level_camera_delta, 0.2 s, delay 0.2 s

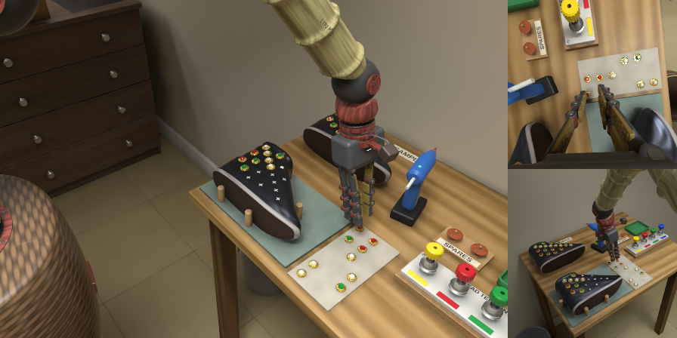R 218 620 634, 15 98 -16, -84 4 -54, 25. Camera 694, 0 63 78, 100 0 0

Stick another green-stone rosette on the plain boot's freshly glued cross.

R486534477519508516500
